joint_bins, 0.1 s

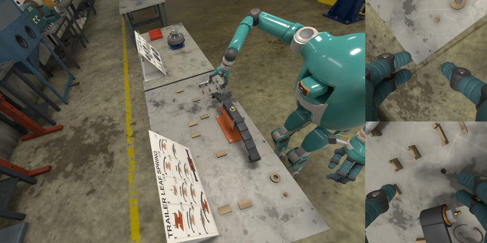R joints 90 94 -84 117 -109 66 81, 488 -402 96, 32 -18 -93, -81 46 -37, 72, tips 0 -45 146, 12 44 147, -12 44 147. L joints 90 111 -54 132 -82 86 -86, 387 372 254, 28 13 -95, -64 -71 -28, 35, tips 0 27 146, 12 -25 147, -12 -25 147. Torso joints 443. Base. Camera 840 476 864, -4 -64 -77, -95 26 -17

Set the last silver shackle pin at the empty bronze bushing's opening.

128 126 128 121 130 131 135 100 128 129 128 128 126 128 128 126 128 128 128 128 128 128 128 128 71 128 128 128 128 128 128 128 128 128 128 128 128 128
